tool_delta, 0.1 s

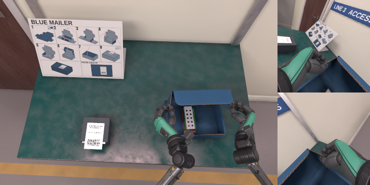R 374 879 332, -40 43 81, 90 0 44, 0, tips 18 43 122, 25 55 125, 4 56 125, -12 59 120, -28 54 110. L 120 874 318, 34 41 85, 93 2 -37, 0, tips 18 -43 124, 23 -55 126, 4 -55 122, -13 -56 120, -28 -55 109. Base. Camera 1848, 0 91 40, 100 0 0

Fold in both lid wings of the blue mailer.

R492481500494503502500t500526486i494483492m500492496r500498500l500500500 L490520505506503498500t501472486i497520491m500503498r500501500l500500500 B500500500
